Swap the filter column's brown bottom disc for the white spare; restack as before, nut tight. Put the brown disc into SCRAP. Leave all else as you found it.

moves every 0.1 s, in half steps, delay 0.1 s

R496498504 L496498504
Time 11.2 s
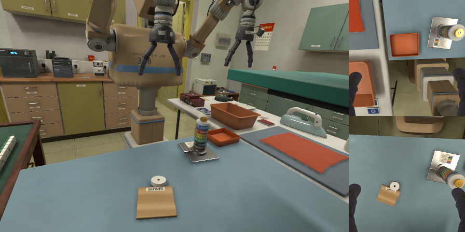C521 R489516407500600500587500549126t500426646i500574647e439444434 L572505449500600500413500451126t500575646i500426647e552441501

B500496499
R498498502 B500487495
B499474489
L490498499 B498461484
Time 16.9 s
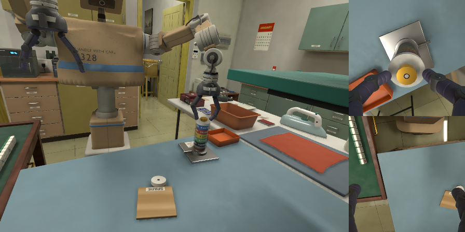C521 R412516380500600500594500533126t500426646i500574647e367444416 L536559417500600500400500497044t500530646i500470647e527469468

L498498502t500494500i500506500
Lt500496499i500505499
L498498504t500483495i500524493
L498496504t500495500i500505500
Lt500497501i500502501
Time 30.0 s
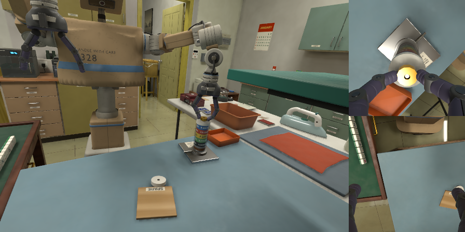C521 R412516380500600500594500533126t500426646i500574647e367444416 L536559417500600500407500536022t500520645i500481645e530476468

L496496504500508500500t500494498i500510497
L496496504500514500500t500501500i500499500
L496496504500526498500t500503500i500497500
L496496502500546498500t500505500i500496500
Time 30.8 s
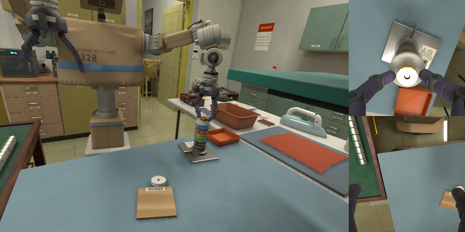C521 R412516380500600500594500533126t500426646i500574647e367444416 L536559417500600500437500578033t500526645i500476646e529474468

L496496504500614500500t500501500i500498500
L496496502500616500500t500501501
L498496502500614500500t500501501
L498498502500616500500i500499501e497504494
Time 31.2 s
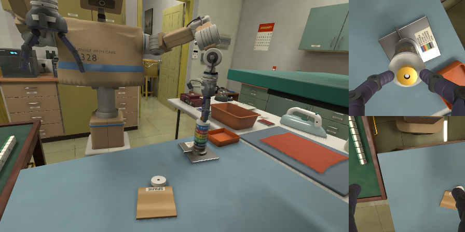C521 R412516380500600500594500533126t500426646i500574647e367444416 L536559417500600500514500599036t500526645i500474646e528471468

L498496502500616500500t500501500
L498498504500616500500i500499500e497506492
L496496504500616500500e497504494
L496496504500618500500e497504494
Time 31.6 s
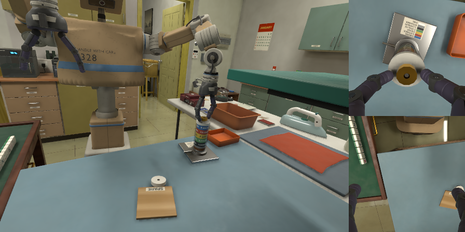C521 R413516380500600500594500534126t500426646i500574647e367444416 L536559417500600500582500557038t500528646i500473647e528470468

L496496502500614500500
L496496502500616500500e497508492
L496496502500616500500
L498498504500614500500e497504494
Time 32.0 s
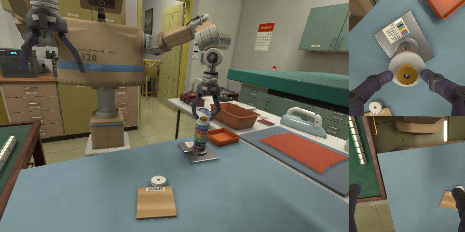C521 R412516380500600500594500533126t500426646i500574647e367444416 L536559417500600500597500476038t500528646i500473646e528470468

L498496502500616500500e497506494
L498496502498618500500
L498498502498618500500e496500496
L496496504500614498500e497504494
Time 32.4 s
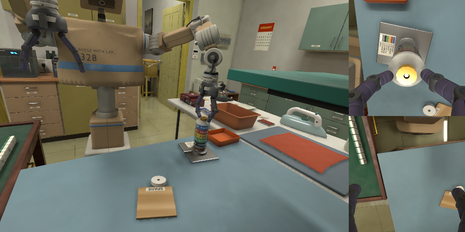C521 R412516380500600500594500533126t500426646i500574647e367444416 L536559417500600500557501418038t500528646i500473646e528470468

L496496502500616498500
L498496502500614500500e497504494
L498496504500616500500
L498496504500616500500e497504494
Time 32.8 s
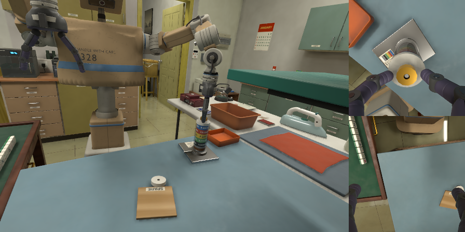C521 R412516380500600500594500533126t500426646i500574647e367444416 L536559417500600500468500405038t500528646i500473646e528470468

L496496502500616500500e497506494
L496498502500616500500
L498498504500612500500
L496496502500598500500
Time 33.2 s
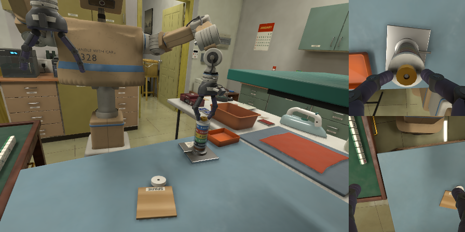C521 R412516380500600500594500533126t500426646i500574647e367444416 L536559417500600500408500460038t500528646i500473646e528470468

L496496502500574500500
L496496502500544500500
hold
hold
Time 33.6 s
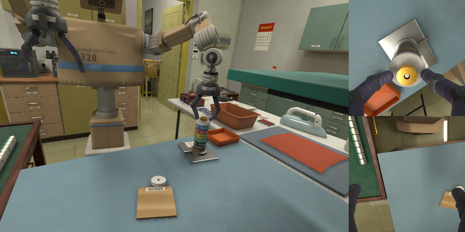C521 R412516380500600500594500533126t500426646i500574647e367444416 L536559417500600500401500513038t500528646i500473646e526468468

hold
L498496502498496500500t500495500i500504500
L500496502
L498496502500494500500t500495500i500504500
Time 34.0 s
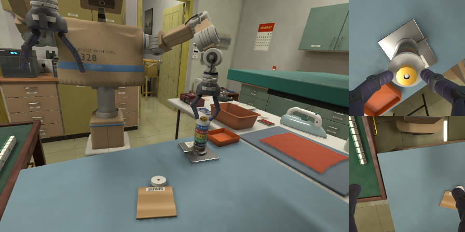C521 R412516380500600500594500534126t500426646i500574647e367444416 L536559417500600500401500515037t500527646i500473646e527468468

L498496502500494500500t500495500i500504500
L496498502500494500500t500500499i500504500
L498498502500490500500t500501500i500504500
L498496502500472500500t500495499i500506499
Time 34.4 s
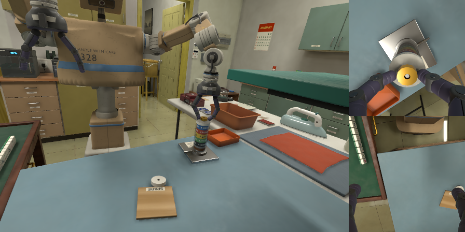C521 R412516380500600500594500533126t500426646i500574647e367444416 L536559417500600500401500511028t500523646i500478646e527468468

L498496502500452500500t500484495i500519493
L496496504500426500500t500475490i500531485
L496496504500404498500t500474488i500534481
L498496504500394498500t500474488i500535481
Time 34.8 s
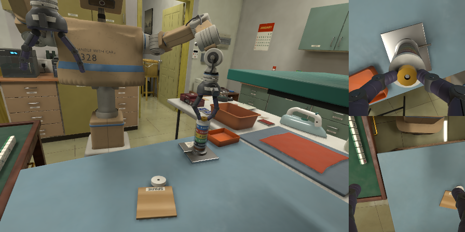C521 R412516380500600500594500533126t500426646i500574647e367444416 L536559417500600500403500477023t500520646i500481646e528469468

L498496502500390500500
L498496502500392500500
L496496502500392500500
L496496502500392500500e497510492
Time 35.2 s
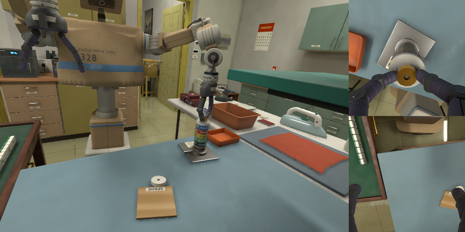C521 R412516380500600500594500533126t500426646i500574647e367444416 L536559417500600500447500415022t500520645i500481646e529473469

L496496502500392500500e495498493
L496494502500392500500
L496496502500392500500e495500493
L496496502500392500500
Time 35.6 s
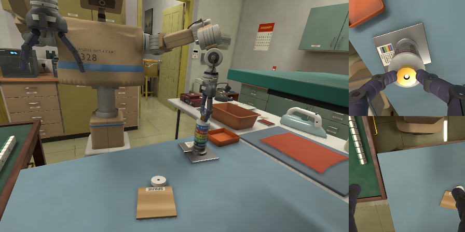C521 R412516380500600500594500533126t500426646i500574647e367444415 L536559417500600500522500402022t500519645i500481646e529474469

L496494502500392500500e493500489
L498496502500390500500
L496496502500392500500e495502491
L498496502500390500500
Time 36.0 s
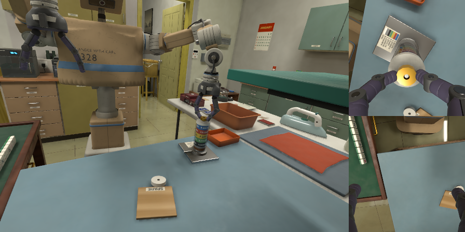C521 R412516380500600500594500533126t500426646i500574647e367444416 L536559417500600500584500446022t500519645i500480646e529474469

L498494500500392500500e493498491
L498496500500392500500
L498496500500390498500e493498491
L498496500500392500500
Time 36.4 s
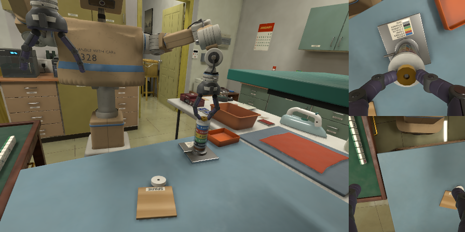C521 R412516380500600500594500533126t500426646i500574647e368444416 L536559417500600500598500522022t500519645i500480646e529474468

L498496500500390500500e495500493
L498496502500392500500e494494495
L498494500500390498500
L498496500500392498500e496502496
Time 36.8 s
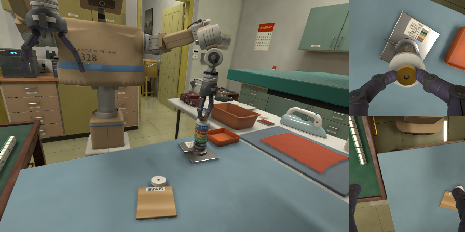C521 R412516380500600500594500533126t500426646i500574647e368444416 L536559417499600500554500584022t500519645i500481646e529474468

L498496502498392500500
L500494502498392500500e496496496
L500496502500390500500
L498496502500390498500e495502491
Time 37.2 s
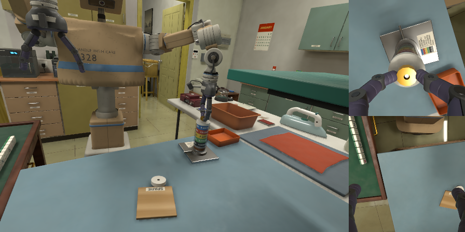C521 R412516380500600500594500533126t500426646i500574647e368444416 L536559417500600500489500599022t500519645i500481646e529474469

L500496502500392500500
L500496502500410500500
L500496502500426500500e497506494
L500496502500460498500
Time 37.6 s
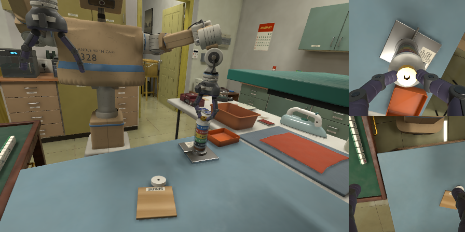C521 R412516380500600500594500533126t500426646i500574647e368444416 L536559417499600500418499558022t500520645i500481646e530475468

L500496502500484498500
hold
hold
L500496504498504500500t500481492i500527488
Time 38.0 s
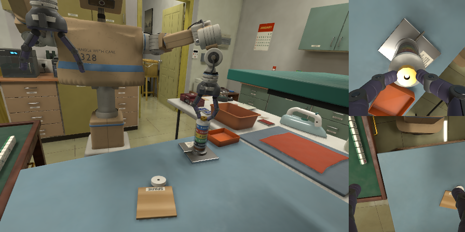C521 R412516380500600500594500533126t500426646i500574647e368444416 L536559417500600500409500542022t500520645i500481646e529475468

L500496504500508500500t500493498i500510497
L500496502500516500500t500501500i500499500
L498496502500526500500t500503500i500497500
L498496504500546500500t500504500i500495500
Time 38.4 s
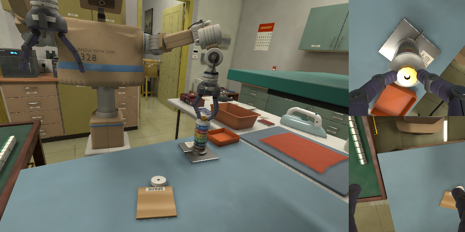C521 R412516380500600500594500533126t500426646i500574647e368444416 L536559417500600500411500545024t500521646i500480646e529475468

L498496504500568498500t500505500i500494500
L496496504500592498500t500505500
L496496504500608500500t500503500
L496496502500612502500t500501500e489484493
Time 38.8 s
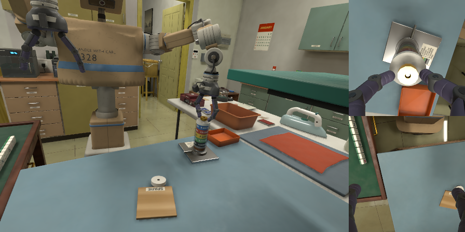C521 R413516380500600500594500533126t500426646i500574647e367444416 L537558417500600500434500575034t500526646i500475646e529473468

L498498502500614500500t500499500
L496496502500614500500
L496496502500614500500e495500493
L496496502500616500500
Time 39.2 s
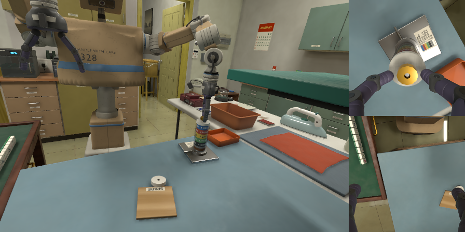C521 R412516380500600500594500533126t500426646i500574647e367444416 L536559417500600500519500598038t500528646i500473646e528470468

L498498504500614500500e498506496
L498496502500614500500e498508496
L498496504500614500500
L496496504500614500500e497504494
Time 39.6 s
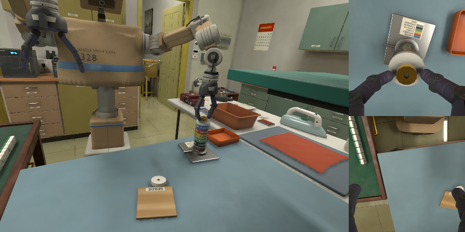C521 R412516380500600500594500534126t500426646i500574647e367444416 L536559417500600500585500553038t500527646i500473646e528470468

L496496502500614500500
L498498502500612500500e497504494
L498496502500614500500
L496496504500612500500e496502496
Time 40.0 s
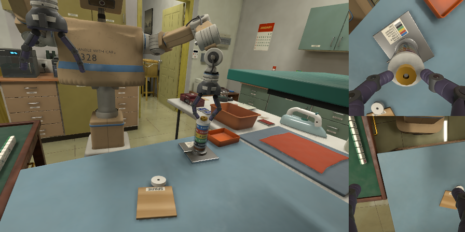C521 R412516380500600500594500533126t500426646i500574647e367444416 L537558417500600500596500473038t500527646i500473646e528470468

L496496502498616500500e498506496
L496498502498614500500
L498496502500612500500e497506494
L496496504500614498500
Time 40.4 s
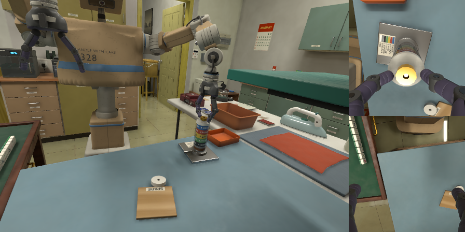C521 R412516380500600500594500533126t500426646i500574647e367444416 L536559417499600500555500416038t500527646i500473646e528470468

L496498504500614500500e497504494
L498496502500616500500e497504494
L498496502500612500500e498506496
L498496502500614500500
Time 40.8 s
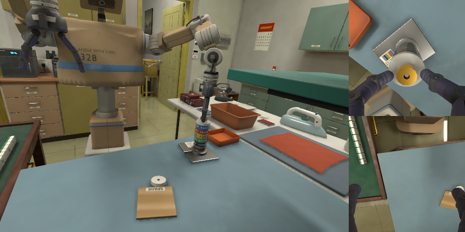C521 R412516380500600500594500533126t500426646i500574647e367444416 L536559417500600500476500403038t500527646i500473646e528470468

L498498504500614500500e496502496
L496496502498614500500
L496498504500612500500
L496496502500594500500
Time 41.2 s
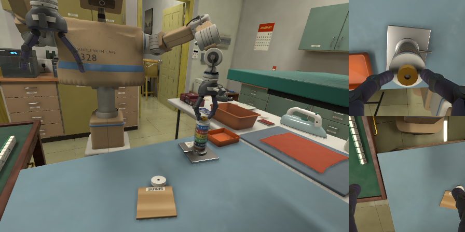C521 R412516380500600500594500533126t500426646i500574647e367444416 L537559417500600500412500452038t500527646i500473646e528470468

L496496502500574500500
L498496502500542500500
hold
hold
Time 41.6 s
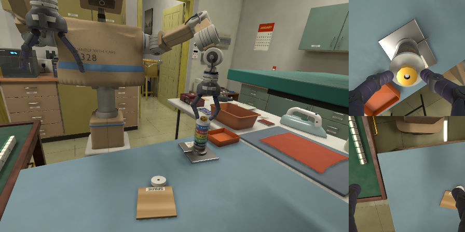C521 R412516380500600500594500533126t500426646i500574647e367444416 L536559417500600500401500514038t500527646i500473646e526467468

hold
L496496504t500495500i500504500
L494496503500496500500
L496496504500494500500t500495500
L496498502500494500500t500495500i500504500
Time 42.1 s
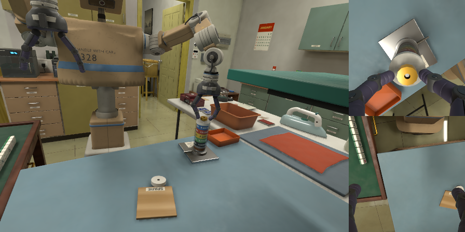C521 R412516380500600500594500534126t500426646i500574647e367444416 L536558417500600500401500515034t500525646i500475646e526467468

L498498502498494500500i500504500
L498496502498488500500t500501500
L498496502500472498500t500495498i500507498
L496498502502452498500t500484494i500520492
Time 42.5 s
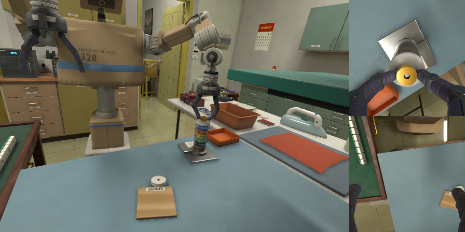C521 R412516380500600500594500533126t500426646i500574647e368444416 L536558417500600500400500508027t500522647i500478647e527467469

L496496502500424500500t500474489i500531485
L498496502498402500500t500474488i500534482
L498496504500392500500i500535482
L498496504500392500500t500475488
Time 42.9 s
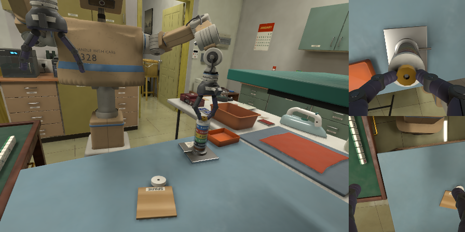C521 R412516380500600500594500533126t500426646i500574647e368444416 L536559417500600500409500459023t500519646i500480646e528470469

L498496504500390500500
L498494504500392500500
L496496504500392500500e497508492
L496496504500390500500
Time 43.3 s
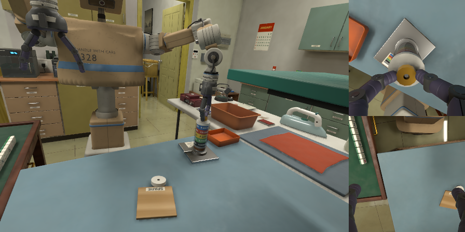C521 R412516380500600500594500533126t500426646i500574647e367444416 L536559417500600500465500406023t500519645i500480646e529474469

L496494504500388500500e493500489
L496496504500388500500
L496496502500390500500e493502489
L496496502500392500500e491496489
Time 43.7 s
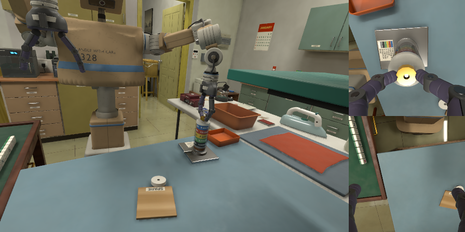C521 R413516380500600500594500534126t500426646i500574647e367444416 L536559417500600500543500410023t500519645i500480646e530474469

L496494502500390500500
L496494502500392500500e495502491
L496496502500388500500
L496496502500390500500e493498491
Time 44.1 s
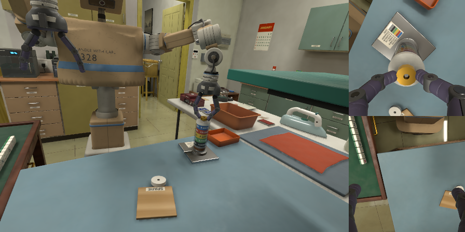C521 R413516380500600500594500533126t500426646i500574647e367444416 L536558417500600500594500466023t500519645i500480646e529474469

L496496502500390500500
L496494502500388500500e495500493
L496496502500388500500
L496496502500390500500e495500493
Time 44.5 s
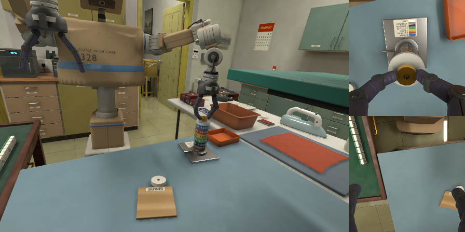C521 R412516380500600500594500533126t500426646i500574647e367444416 L536558417500600500590500543023t500519645i500480646e529474469

L496496502500392500500e495498493
L496494502500388500500
L496496500500388500500e496502496
L498496502500390500500
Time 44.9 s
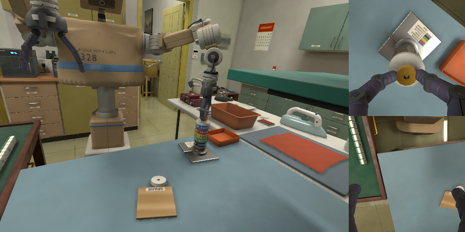C521 R412516380500600500594500533126t500426646i500574647e367444416 L536558417500600500533500595022t500519645i500480646e529474468

L498494502500392498500e494496495
L498496502500388500500
L498496502500388500500
L498496502498394500500e498504496
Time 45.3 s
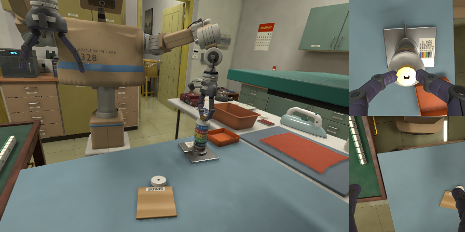C521 R412516380500600500594500533126t500426646i500574647e368444416 L536558417500600500464500593022t500519645i500480646e529474468

L498496502500406498500
L498494502500428498500
L498496502500458500500
hold
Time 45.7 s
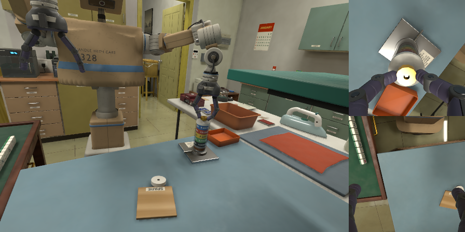C521 R412516380500600500594500533126t500426646i500574647e368444416 L536558417500600500410500543022t500519645i500480646e529475468

hold
Lt500481492i500527488
L498496502500506498500t500493498i500510497
L498496502500516498500t500501500i500499500
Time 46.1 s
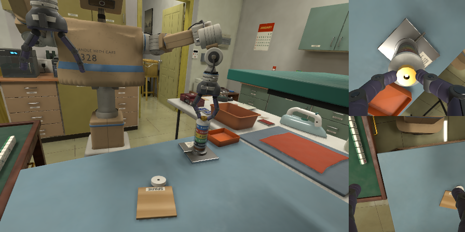C521 R412516380500600500594500533126t500426646i500574647e368444416 L536558417500600500407500537023t500519645i500480646e530476468

L498496502500528500500t500503500i500497500
L498496504500548500500t500504500i500495500
L498496504500568500500t500506499i500494500e492486495
L496496504500586500500t500505500
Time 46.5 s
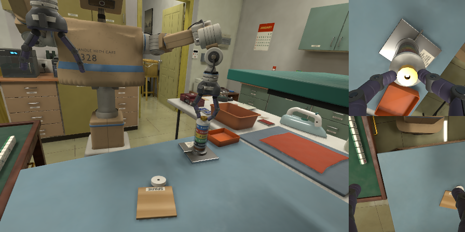C521 R412516380500600500594500533126t500426646i500574647e368444416 L536558417500600500416500555030t500523646i500478646e529475468

L496496504500600500500t500503500i500497501
L496498504500604500500
L496498502500606500500
L496496502500606500500
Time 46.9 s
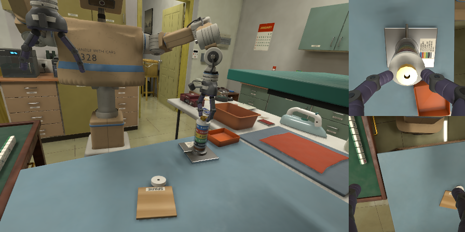C521 R412516380500600500594500533126t500426646i500574647e367444416 L536558417500600500470500595039t500528646i500473647e529472469

L498496502500608500500
L498496502500608500500e495500493
L496496502500606500500
L496498504500608500500e497504494
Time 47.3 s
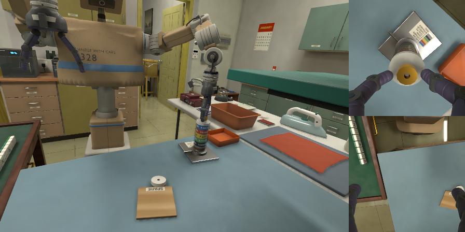C521 R412516380500600500594500533126t500426646i500574647e368444416 L536558417500600500545500589039t500528646i500473647e528470468

L496496504500610500500e499508494
L498496504500608500500
L498496502500608500500e497504494
L496496502500606500500
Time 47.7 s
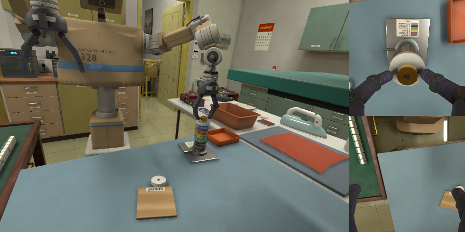C521 R413516380500600500594500533126t500426646i500574647e367444416 L536558417500600500595500532039t500528646i500473647e528470468

L496498502500604500500e496504496
L498496502500606500500
L498496504500606500500e497504494
L496496502498608500500e500508496
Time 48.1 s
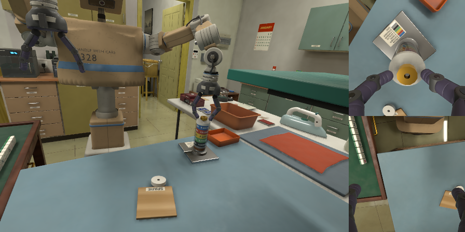C521 R412516380500600500594500533126t500426646i500574647e367444416 L536558417500600500590501457039t500528646i500473647e527470468

L496498504500604500500
L498496504500592498500e497504494
L498496502500570498500
L498498502500538500500
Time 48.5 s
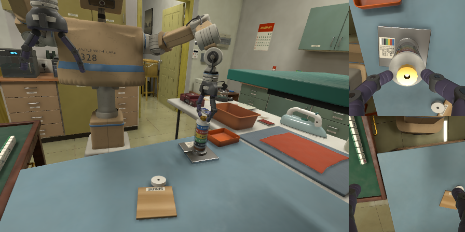C521 R412516380500600500594500534126t500426646i500574647e367444416 L536558417500600500539500408039t500528646i500473647e528470468

L496496502500514500500
hold
hold
L498496502500498500500t500496500i500505500
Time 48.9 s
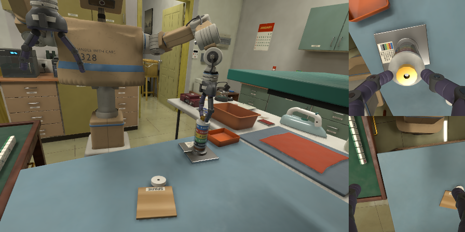C521 R412516380500600500594500533126t500426646i500574647e367444415 L536558417500600500522500402039t500528646i500473647e528470468

L498496502500496500500
L498498504500494500500t500496500i500506500
L498498504498494500500t500496500i500506500
L498496502498492500500t500496500i500505500
